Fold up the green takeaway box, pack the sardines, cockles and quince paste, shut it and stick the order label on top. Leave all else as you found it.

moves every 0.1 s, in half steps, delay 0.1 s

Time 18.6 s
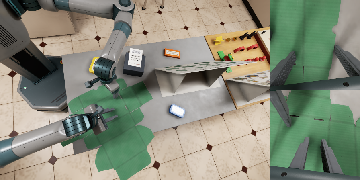C571 R495691272552581527547500412030e379630229 L487692305502600497435504575102e502633390

L506498484470500528500
L506496487464500532500
L506496487461500536500e495528579
L504494488460500537500e493528583
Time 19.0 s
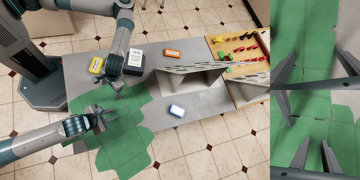C571 R495690271552581527547499412030e378630229 L487692304487598485435503576102e502636396

L503494486461500536500
L504494488464500532500
L502496489472498523500
hold
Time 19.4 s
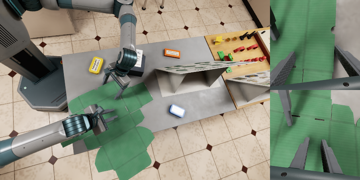C571 R495691271552581527547499412030e378630229 L487691303468590469436503577102e501640407

hold
hold
hold
hold
L500496486492510495500
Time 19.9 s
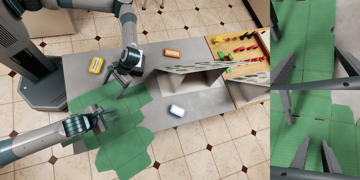C571 R495691271552581527547499412030e378630229 L487691303464587465435504576102e500641410

L496490479487524491500
L492484477480534487500
L492476479473534484500
L494468483466526479500
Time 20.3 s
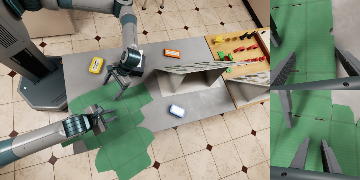C571 R495690271552581527547499412029e378630229 L486690302463586466446510583102e501642408

L497460488460514478500
L500454488456506476500
L502452489456500476500
L502448489457500477500
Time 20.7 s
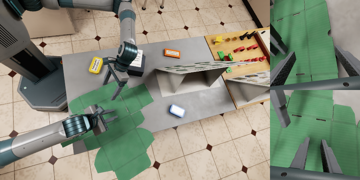C571 R495690271552581527547499412029e378630229 L486685301468583454455530584102e500642414

L503446486458500479500
L502452489465500482500
L504460491472500485490
L507464489479500489500
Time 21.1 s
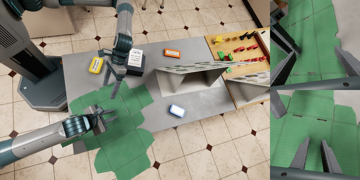C571 R495691270552581527547499412029e378630229 L486678299476575438460550577100e498642423

L507470481487500494484
L511476476498498497500e508490479
L512482471505494497490
L516488466515494498500
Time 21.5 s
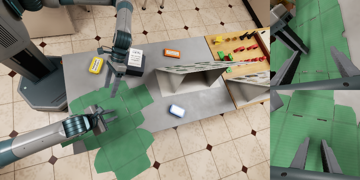C571 R495691270552581527547499412029e378630229 L488674296479572434461556573069e497641425

L518494460519492497490
L521502458522492498500
L520510457522492498490
L521520458522494498500
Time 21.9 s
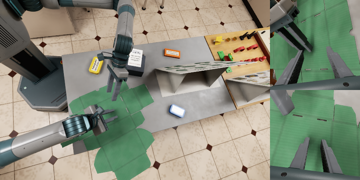C571 R495691270552581527547499412029e378630229 L491673291482578440459550577049e500639416

L518524460522494498490
L517530463522494498500
L515532467519494497495
L512532474518496498500
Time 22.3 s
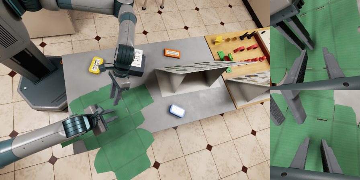C571 R495691270552581527547499412029e378630229 L494677285484585449457541581034e502638404

L510528482514498500500
L505520490
hold
L499504498
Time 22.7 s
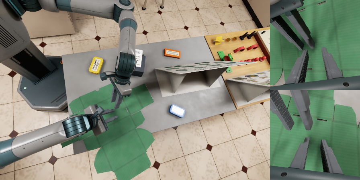C571 R495691270552581527547499412029e378630229 L495681282485588455456535583034e502638396

L498500501500500500495
L498500501
hold
hold
hold
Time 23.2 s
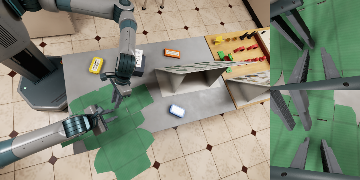C571 R495691270552581527547499412029e378630229 L495682282485588455456534583029e502638395

hold
L492504521512492497500
L486510542525486494517
L479512561534480490500
L477514569537478488516
L475514573540476489500
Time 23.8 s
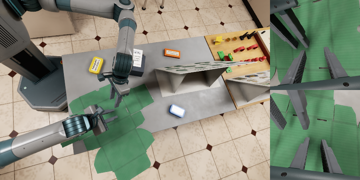C571 R495691271552581527547499412029e378630229 L494683286489592462452528583046e502637395

L476514574540476489517e502468480
L476514574540476489500
L477518572539478490517
L482536554532482491500
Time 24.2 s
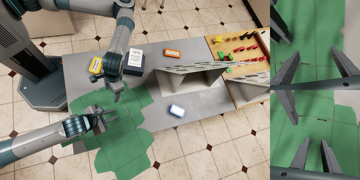C571 R495691271552581527547499412029e378630229 L490685297498598481443515581080e502632393

L491552531522488493503
L500548507
L507532489506496498500
L508514483
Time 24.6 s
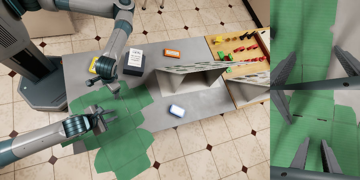C571 R495691271552581527547499412029e378630229 L488691304503600495437506578100e502633390

L509508480498500501500
L507506481489500509500
L507502481480502520500
L507500481470500528500
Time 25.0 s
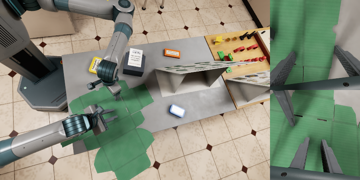C571 R495691271552581527547499412030e379630229 L489693303501600497437503578102e502633388

L506498484465500534500
L505496482462500538500
L505496482461500539500
L504494483462500538500
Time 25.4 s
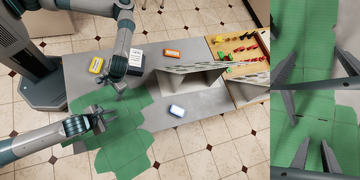C571 R495690271552581527547499412029e379630229 L489692302484597484438503578101e502637397

L504494483465502534500
L500492481469512522500
L497488476472524508500
L493482474472532494500e499504503
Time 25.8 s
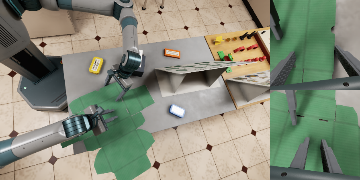C571 R495691270552581527547499412029e378630229 L489691301465589470439503579101e501642404

L491476478470534486500
L493468481464526480500
L497460483458514479500
L500454486456504478500
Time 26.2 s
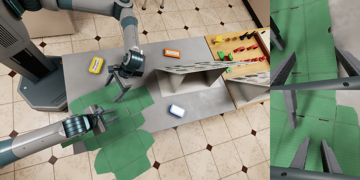C571 R495691270552581527547499412029e378630229 L488689299462586465454515588102e501642406

L501450487454500479500
L504448488454498479500
L503446486457500480500
L504450483463500483500
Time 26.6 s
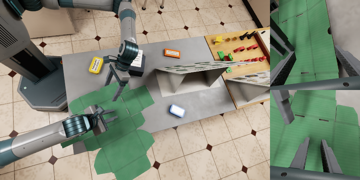C571 R495691270552581526547499412029e378630229 L488683298470580449459538583102e499642416

L507454481470500486489
L509462477477498491500
L510468475484498494489
L512472471494496494500
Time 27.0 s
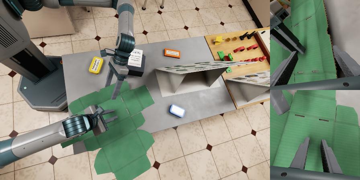C571 R495691270552581526547499412029e378630229 L489676297475573437463553576091e498642422

L513478468504496495490
L516484462511494495500
L518492458517494497489
L521500454519492497500
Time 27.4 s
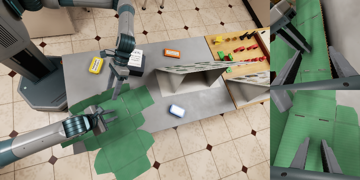C571 R495691270552581526547499412029e378630229 L490673293478574437463554576071e499641418

L521508451519492497490
L521518454519494497500
L519524455521494496489
L518530460519494497500e506490423
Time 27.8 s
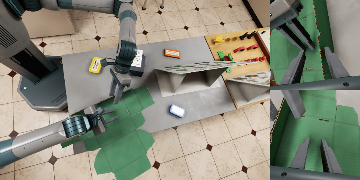C571 R495691270552581526547499412029e378630229 L494674286481581444461546580050e501640406

L515532464518494495495
L512534471515496498500
L508530479513498501500
L503524486
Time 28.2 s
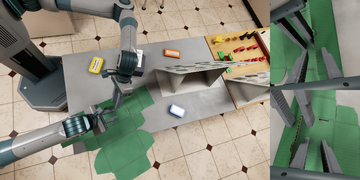C571 R495691270552581526547499412029e378630229 L496679281484587453459538583035e502638396

L502516492506500501500
L501514494503500501495
hold
hold
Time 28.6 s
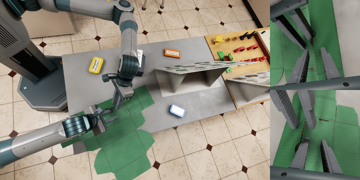C571 R495691270552581527547499412029e378630229 L496680280483588456458534584031e502638392

hold
hold
hold
hold
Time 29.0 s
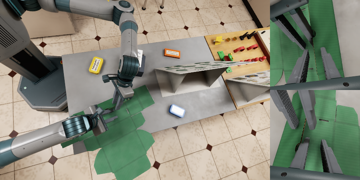C571 R495691270552581527547499412029e378630229 L497680280483589457458533585031e502638392

hold
L498500501
L496490509500502500500
L488480522504502502500
L482472535507502503500
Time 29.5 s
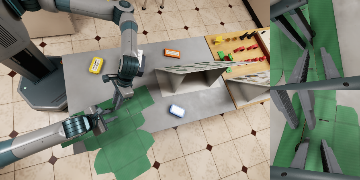C571 R495691270552581527547499412029e378630229 L496680280482589457458532585030e502638392

L476474548511500502500
L474486552513500501500
L474504552512498500500
L476520548511498498497
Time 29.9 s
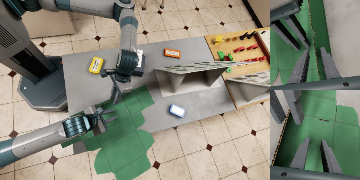C571 R495691270552581527547499412029e378630229 L493677287481591462458527587030e502636395

L482540542
L486554535504500500495
L492546524
L494528513501502502490
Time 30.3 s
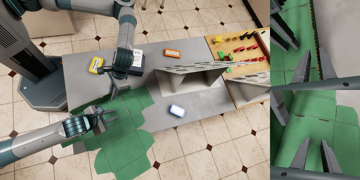C571 R495691270552581527547499412029e378630229 L491683293482592465458525587022e502637399

L496512505500500500500
R497512507 L497504502500500500488
R499480491504504502500e503486501
R494446471509508504500 L499498498
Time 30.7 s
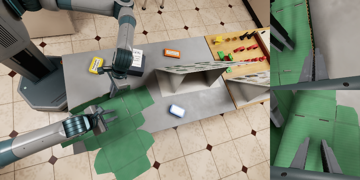C571 R495691270552581527547499412029e378630229 L490685295482592466458524587002e502639401

R456428442524512504500 L491494496498498504500e501494497
R410420417540512503503 L479488497497498507500
R367430402554510506500 L466482495493496511500
R348434395559508508503e348548414 L458478493491494513500
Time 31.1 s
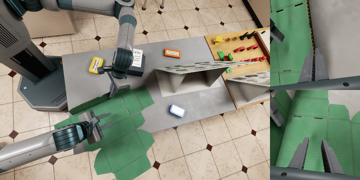C571 R489682262552579534542511410033e373627224 L489685294481592465457524587002e502638402

R342426392561508511500e354540426 L452476495489492516500
R344418395559508515500e364526442 L450474496487492517500
R355412402558508520500e393514459 L445472495485492521500
R370412410556508529506e429498474 L442470494485492521500
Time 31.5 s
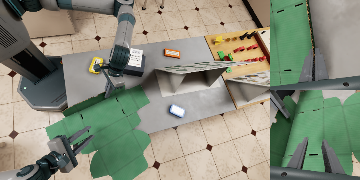C571 R466671246550568553535540416036e350633212 L482681293475588459451525584002e501638404

R390416423555508539500e462482489 L440470495483490522500
R408420433552510545504 L440470495484490524500
R423422442549510552500 L440470498484490524500
R435430449546512554505 L441470497483490522500
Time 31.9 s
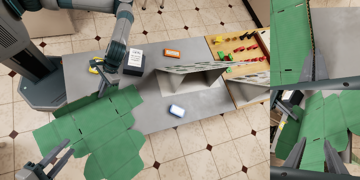C571 R449659234541560569520568429046e340631208 L474677292469581451444526579002e501640408

R440442453548512553500 L441474497486490519500
R443462455548514550504 L441480497488490515500
R447486458550516546500 L442486494492492510500
R458508463551516543504 L444492493494492506500
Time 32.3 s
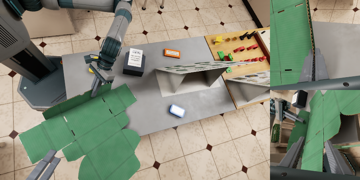C571 R440651226531551580495585448055e343628209 L465673292465575444438526574002e500641412

R483536485547516537500 L450496492495494503500
R512556511543514530500e545576519 L456498494
R547566541530510521500e560578528 L469498496
R574566562520506513481 L480498498498498501500
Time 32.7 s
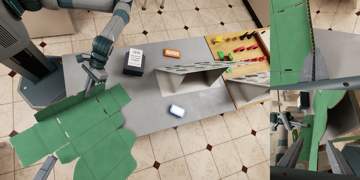C571 R438656224530536588475592471059e346634210 L458673291466573441435527571002e500642412

R586558569
R584548565
R559532548
R533516529
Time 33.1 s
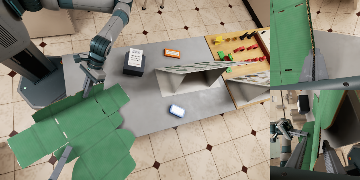C571 R451665233530531590470593478040e356643216 L457673291466573440435527570002e500642411

hold
hold
hold
hold
hold
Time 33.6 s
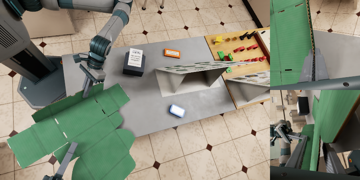C571 R454667236530531590470593478040e359645218 L457673291466573440435527570002e500642411

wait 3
L498500501
hold
hold
R498498504
R498498504500500500472
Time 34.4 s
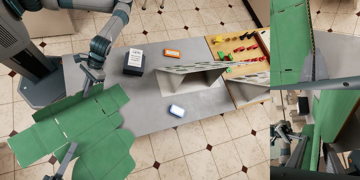C571 R454667236530531590470593478040e359645218 L457673291466573440435527570002e500642411

hold
hold
hold
R497498502499500498488
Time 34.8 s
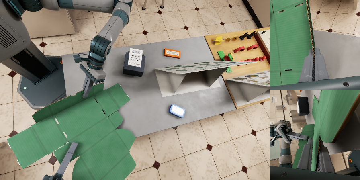C571 R454667236530531590470593478012e359645218 L457673291466573440435527570002e500642411

R497498502492498495500
R498496501486494490500 L496498500501500502500
R499492503479490485500
R499492503474488481500 L497498499
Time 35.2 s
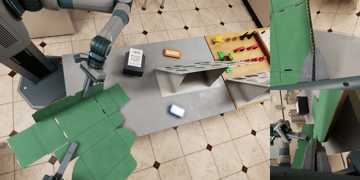C571 R454667236530533590472593475003e359644218 L457673291466573440435527571002e500642411

R497496502471486476500 L496500498504502500500
R494504502469484470500 L493504497506502498500
R490514499468482464500 L492508495508502495500
R489520498467482459500 L491510494509502492500
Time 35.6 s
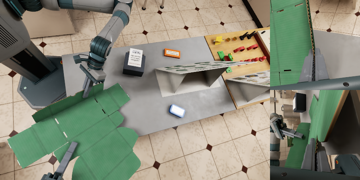C571 R454666236528541587485591462003e359642217 L457674291466574442435526571002e500642410

R487524499465482456500e463502483 L491512494511502491500
R485524498463482452500 L491512494511502491500
R484526501460482452500 L489514493512502490500
R484528501459484450500 L489516493511500488500
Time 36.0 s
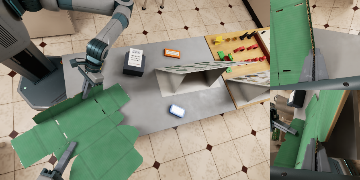C571 R453670236530549582508584447003e354642215 L456676290469579447437525573002e501641404

R484530501458484448500 L490516492511500488500
R483532503458486448500 L491516494511500488500
R483532503458488448500 L491516494512500490500
R484532505459490450500 L492516495512500490500
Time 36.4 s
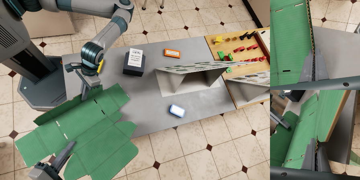C571 R451674236538556573533566432003e344645211 L454679289474584453438523575002e502640398

R484532505462490451500e429534488 L492516495511500488500
R485532507463492452500e430532490 L494516494511500488500
R487530506465494456500 L494516494510500489500
R488528507466494458500 L495514496511500491500
